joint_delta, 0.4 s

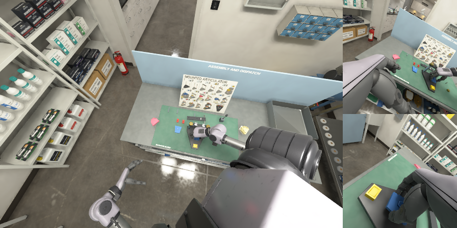R joints -43 25 108 50 -32 -46, 189 -320 64, 2 2 -100, 83 55 2, 41, tips 15 10 125, 22 65 125, 5 68 125, -12 43 56, -28 40 51. L joints -14 6 120 60 -90 8, 298 94 244, -50 -67 -55, -86 47 21, 96, tips 15 12 123, 26 -105 124, 5 -106 125, -16 -106 122, -40 -102 103. Torso joints 752. Base. Head -48 66. Camera 200 -44 962, 27 -30 -91, -74 -67 0

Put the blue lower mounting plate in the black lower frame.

R510484477498511489485t502512499i500495499m500494498r500500500l500500500 Li500500500m500500500 B500500500
